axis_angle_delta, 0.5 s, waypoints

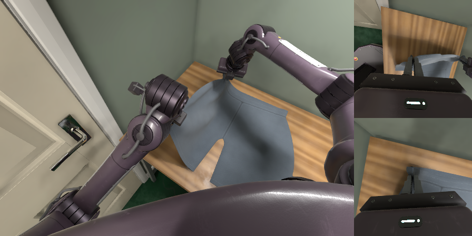R 639 -387 917, 36 -14 -92, -49 -87 -6, 6. L 406 -69 1042, 35 -7 -93, 62 -73 29, 5. Base. Head -14 57. Camera 124 -20 1493, 52 -13 -84, -25 -97 0

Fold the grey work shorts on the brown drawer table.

right position: -0.4 -0.3 0.5; rotation: 0.49 -0.65 -0.58 0.9; gripper: 0.7
left position: -1.2 -1.0 1.1; rotation: -0.74 -0.67 0.00 1.7; gripper: 0.0
base: 0.0 0.0 0.0
head: 0.0 -0.1
